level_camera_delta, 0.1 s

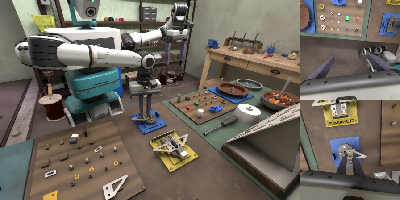R -15 404 534, 0 100 0, -97 0 -24, 20. L 154 226 842, 0 100 0, -74 0 -68, 128. Base. Camera 444, 1 52 85, 100 -2 0

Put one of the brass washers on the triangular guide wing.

R500500500500500500509 L500500500 B500500500
